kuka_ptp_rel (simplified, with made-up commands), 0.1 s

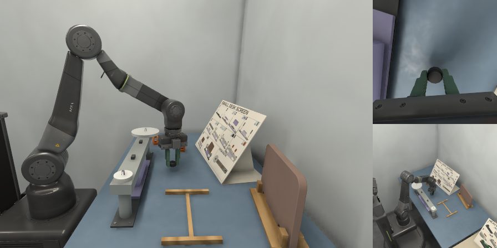R joints -20 28 92 0 60 -92, 501 89 44, 0 0 -100, 93 37 0, 30. Torso joints 257. Base. Camera 507 -652 405, 6 97 -25, 100 -6 3

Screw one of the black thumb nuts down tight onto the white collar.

PTP_REL {A1 1.66, A2 -2.36, A3 0.45, A4 -0.04, A5 1.92, A6 -2.91}
GRIP(1.3)
